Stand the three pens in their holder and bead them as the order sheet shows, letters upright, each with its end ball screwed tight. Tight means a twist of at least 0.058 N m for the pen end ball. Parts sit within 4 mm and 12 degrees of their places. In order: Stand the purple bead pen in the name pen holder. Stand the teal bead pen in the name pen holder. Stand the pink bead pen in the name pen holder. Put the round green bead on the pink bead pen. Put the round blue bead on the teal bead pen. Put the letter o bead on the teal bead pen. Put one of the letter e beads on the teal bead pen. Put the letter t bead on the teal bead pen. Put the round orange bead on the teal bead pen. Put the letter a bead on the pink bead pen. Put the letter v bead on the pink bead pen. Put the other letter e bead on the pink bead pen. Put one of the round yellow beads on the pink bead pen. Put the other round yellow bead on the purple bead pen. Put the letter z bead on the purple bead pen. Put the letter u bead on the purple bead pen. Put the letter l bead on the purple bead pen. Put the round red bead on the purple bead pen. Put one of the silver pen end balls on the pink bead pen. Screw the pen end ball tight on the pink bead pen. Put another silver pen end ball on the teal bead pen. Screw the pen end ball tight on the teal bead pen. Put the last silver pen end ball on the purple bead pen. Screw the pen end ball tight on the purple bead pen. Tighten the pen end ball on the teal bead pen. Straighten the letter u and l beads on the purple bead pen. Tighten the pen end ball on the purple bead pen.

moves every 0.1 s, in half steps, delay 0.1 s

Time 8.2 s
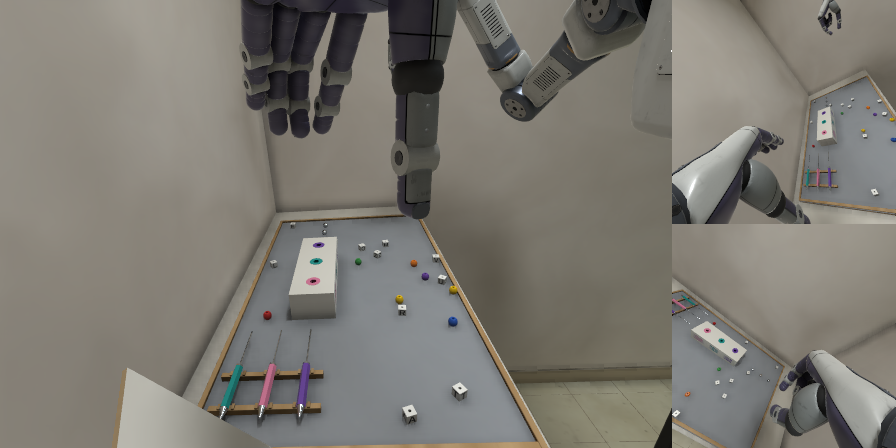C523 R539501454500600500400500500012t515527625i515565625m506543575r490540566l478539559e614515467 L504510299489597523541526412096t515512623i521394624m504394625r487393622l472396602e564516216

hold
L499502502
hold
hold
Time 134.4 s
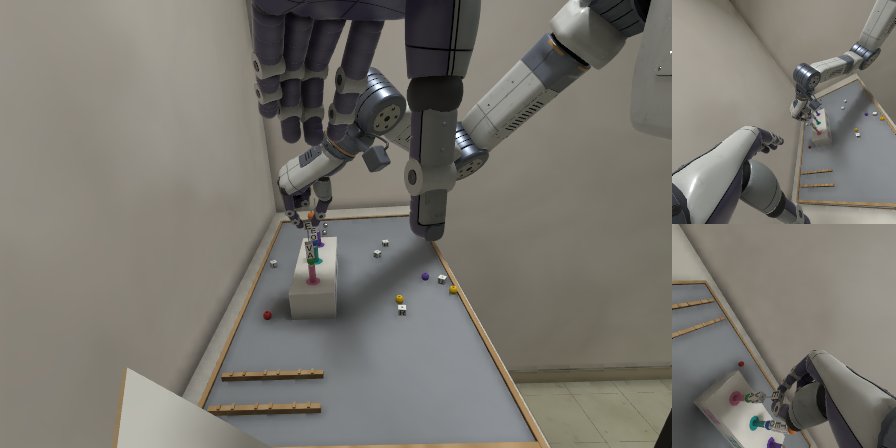C523 R483554383493593535401498484003t516533624i516558626m507545566r490541559l478540553e562539428 L504511298489597523540526412096t515512623i521394624m504394625r487393622l472396602e564516216

R502534501
R501526503t501505499i500495499m500500501
R499514502t500502500i500498500m500500501
R500508500t500499500i500501500m500500499
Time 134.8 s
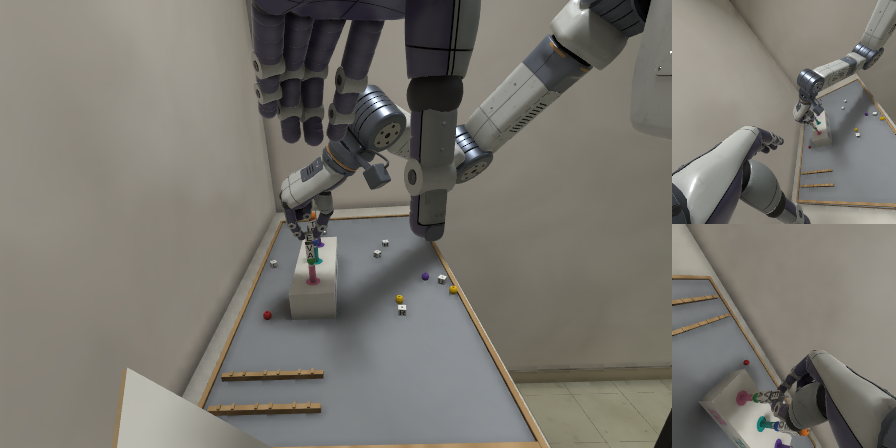C523 R483561383493593535401499484003t516533624i516558626m507545567r490541559l478540553e564541428 L504511298489597523540526412096t515512623i521394624m504394625r487393622l472396602e564516216

Rt500497500i500503500m500500499
Rt500495499i500505499
Rt500493500i499508499m500499503r500500502l500500502
Rt499497500i499506499m500499505r500500503
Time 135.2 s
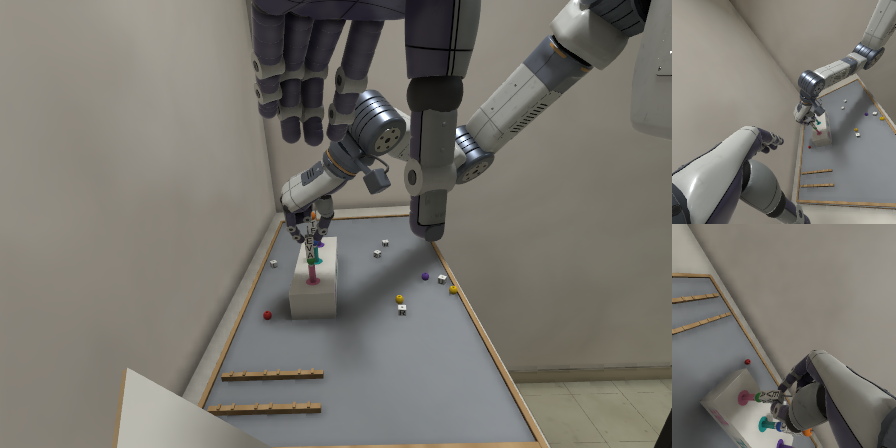C523 R483561383493593535401499484009t516529624i516562626m507545566r490541559l478540553e564541428 L504511298489597523540526412096t515512623i521394624m504394625r487393622l472396602e564516216

Ri499503500m500501504r500500504
R500494500m499501503l500500502
R501468498m499500502r500500502
R503438497m500500502r500500502
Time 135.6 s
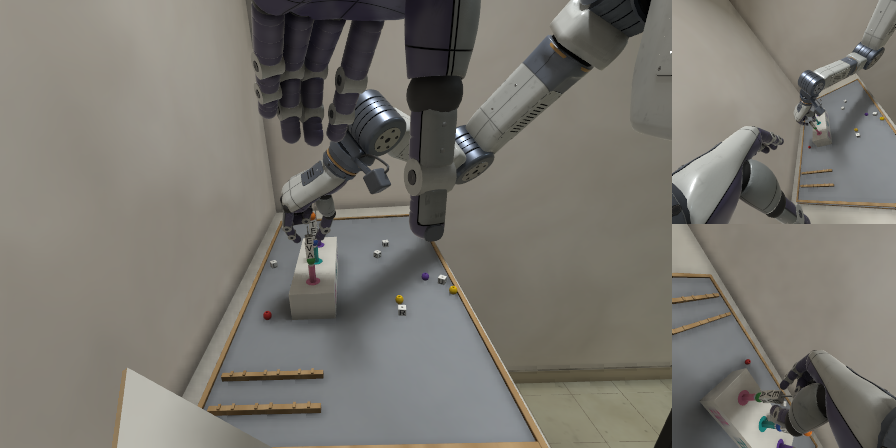C523 R483560383493593535401499484014t515527624i515567626m506545571r490541563l478540556e563540428 L504511298489597523540526412096t515512623i521394624m504394625r487393622l472396602e564516216

R520418497m500500502l500500502e475478506
R543418499496500499500m500500502
R564470505488498498500r500499501l501500501
R578530507481496495500l501500501
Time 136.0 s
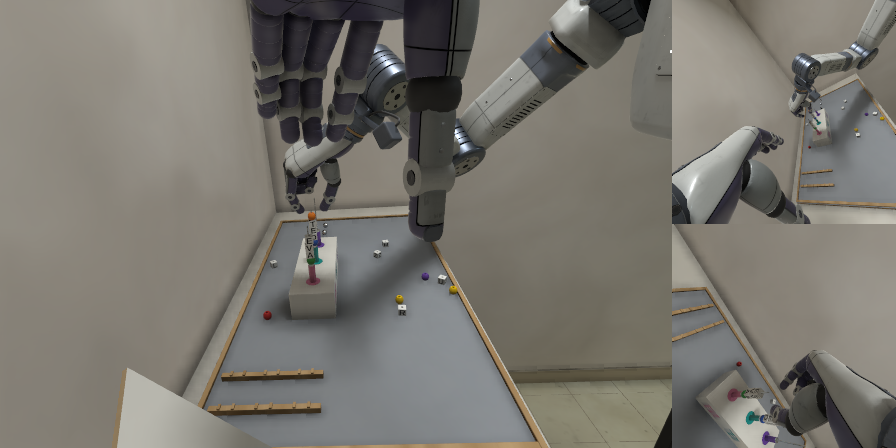C523 R489544382492594533401498483013t515527624i515567626m506544573r490541565l478540558e562538431 L504511298489597523540526412096t515512623i521394624m504394625r487393622l472396602e564516216

R578570507475496493500m500500501r500499501
R570584507473496492500l500499501
R564590505475496493500
R563592504477494494500
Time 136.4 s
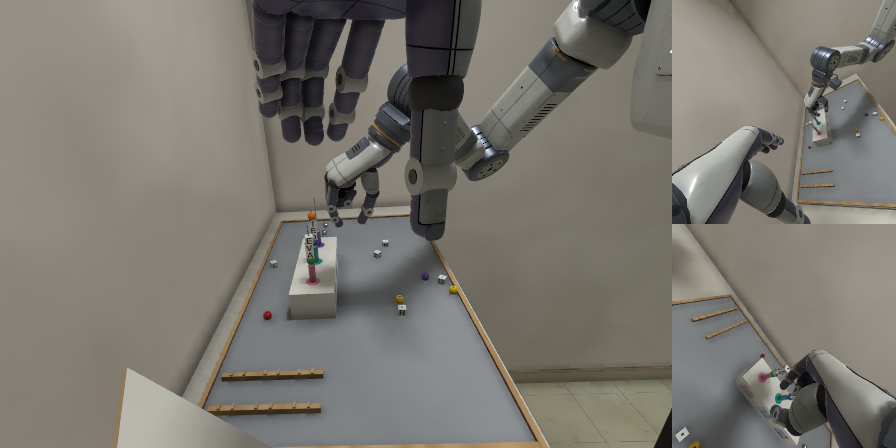C523 R506559383496599515402499480013t515527624i515567626m506544574r490540566l478540559e584543440 L504511298489597523540526412096t515512623i521394624m504394625r487393622l472396602e564516216

R560592505475494493500
R560590505475496493500
R553578507479498494500
R540560506484498496500
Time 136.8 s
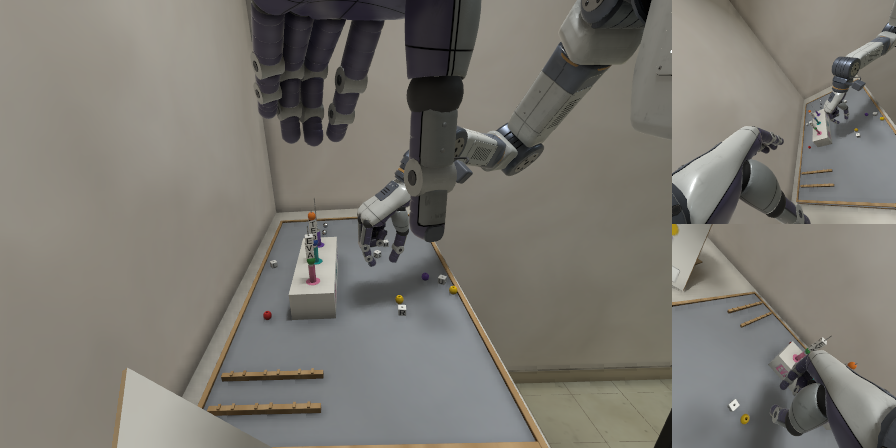C523 R519579383501600497403500477013t515527624i515567626m506544574r490540566l478539559e605541447 L504511298489597523540526412096t515512623i521394624m504394625r487393622l472396602e564516216

R523534502490498498500
hold
hold
R498500499
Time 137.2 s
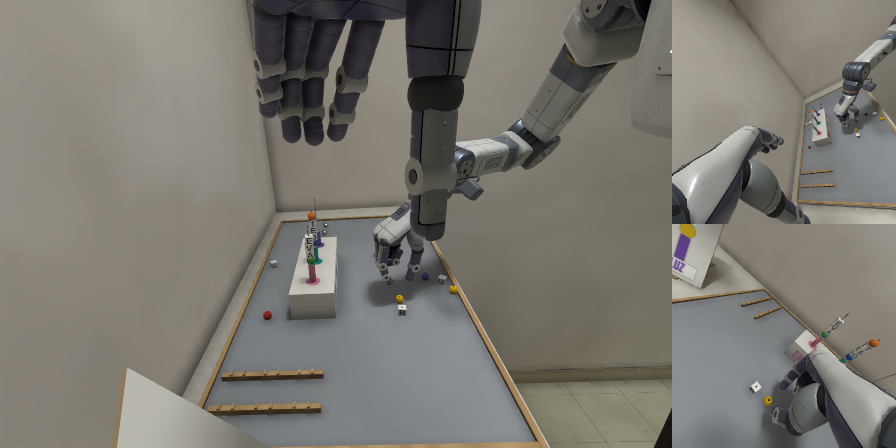C523 R523585383502600491403500476013t515527624i515567626m506544574r490540566l478539559e609540448 L504511298489597523540526412096t515512623i521394624m504394625r487393622l472396602e564516216

hold
hold
hold
R499524497
R500546496
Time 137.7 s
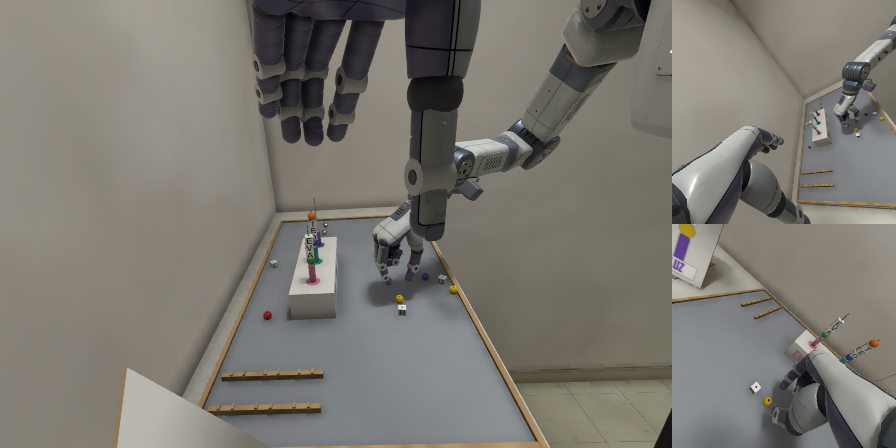C523 R523587383502600491403500476013t515527624i515567626m506544574r490540566l478539559e609541447 L504511298489597523540526412096t515512623i521394624m504394625r487393622l472396602e564516216

R500546494
R501534496502500501500t500505500i500494500
R501522498
R500512500t500505500i500494500
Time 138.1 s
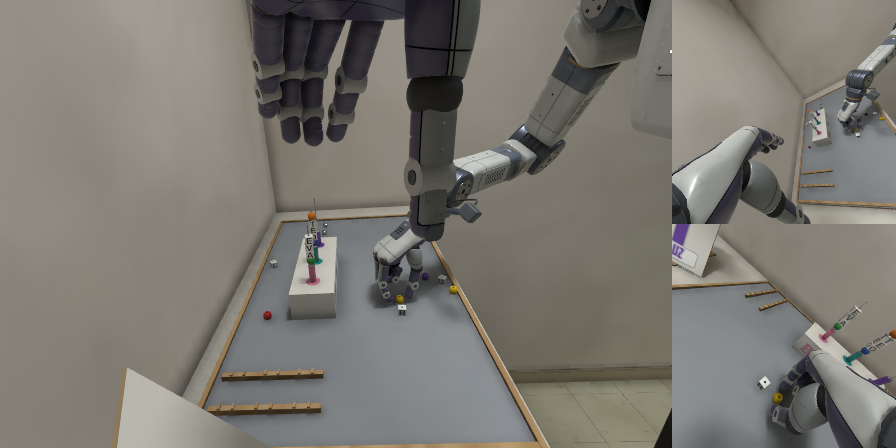C523 R523595382502600492403500476008t515531624i515563626m506544574r490540566l478539559e610543445 L504511298489597523540526412096t515512623i521394624m504394625r487393622l472396602e564516216

Rt500504500i501494500
Rt500504500i501494500
Rt500501500i500497499
Rt500505498i501494497m500500499r500500499l501500499
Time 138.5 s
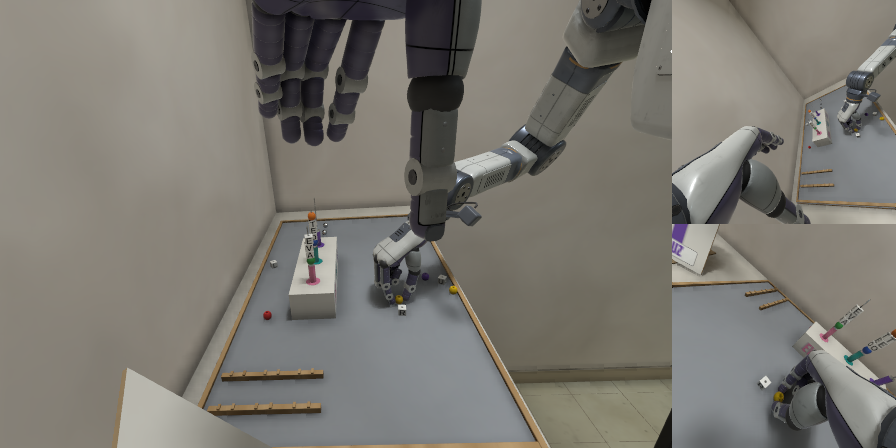C523 R523595382502600492403500476004t515533625i515560626m506544574r490540566l478539559e610543444 L504511298489597523540526412096t515512623i521394624m504394625r487393622l472396602e564516216

R502498501t501509497i502490496m500500497r500500497l501500497
R495476502
R483446505t501509497m500500497r500500497l501500497
R464426506m500500497r500500497l501501498e453486517
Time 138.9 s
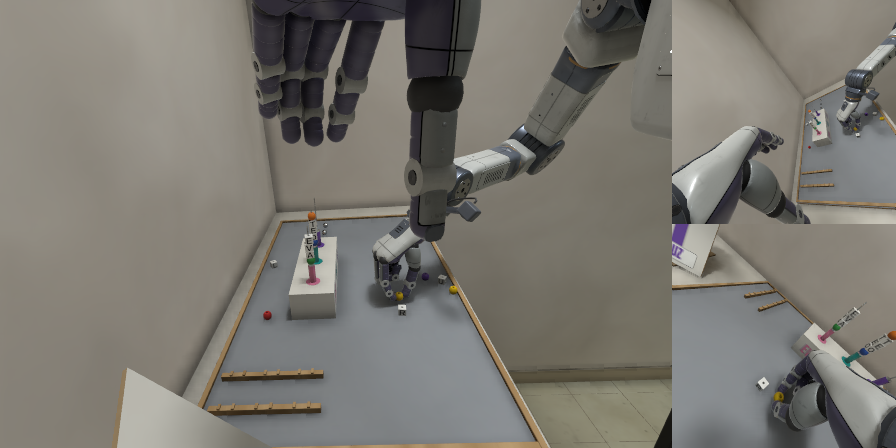C523 R521589383502600492403500476003t515533624i516558625m506544571r490540563l479539556e608542446 L504511298489597523540526412096t515512623i521394624m504394625r487393622l472396602e564516216

R447418504m500500497l501501498
R441416504m500500497r500500497l500500498
R441414504
R440414506m500500497r500501497l500500498
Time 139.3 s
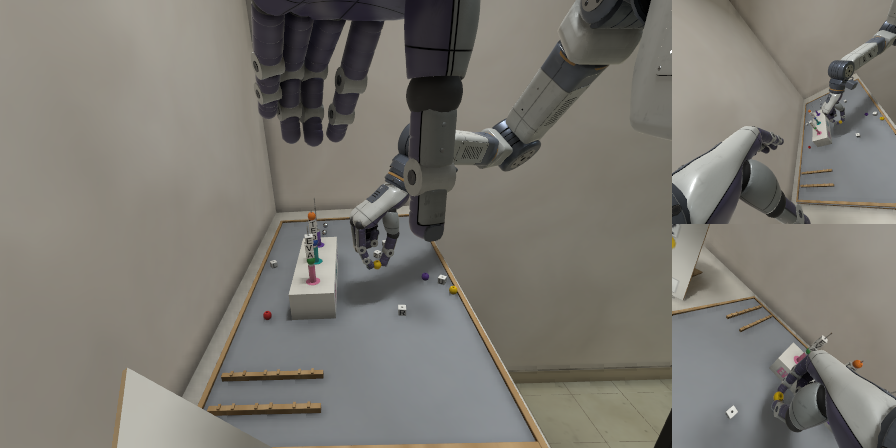C523 R510571384502600492403500476003t515534624i516559625m506544568r490540560l479540554e594540447 L504511298489597523540526412096t515512623i521394624m504394625r487393622l472396602e564516216

R438416505500502500500
R434420506
R432426505m500500497r499501498l500501499
R434448506
